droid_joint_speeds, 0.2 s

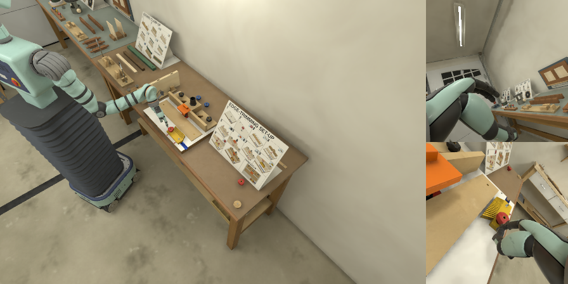R joints 7 9 38 89 14 -117 120, 276 -544 69, 6 12 -99, -50 -86 -13, 0, tips 27 65 79, 24 92 102, 5 34 54. L joints -30 18 46 105 102 -23 -35, 253 618 252, 78 14 -61, -46 -54 -71, 60, tips 12 -3 104, 18 -76 105, 4 -76 105. Torso joints 408. Base. Camera -479 -1295 1182, 54 28 -80, 46 -89 0

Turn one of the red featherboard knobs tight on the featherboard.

[0.03, 0.02, 0.00, -0.05, 0.00, 0.01, 0.00, 0.99, 0.000, 0.000, 0.000, 0.000, 0.000, 0.000, 0.000, 0.000, 0.000, 0.00, 0.00, -0.01, 0.01, -0.02, 0.01, 0.02, 0.25, 0.000, 0.000, 0.000, 0.000, 0.000, 0.000, 0.000, 0.000, 0.000, 0.000, 0.000, 0.000, 0.00]
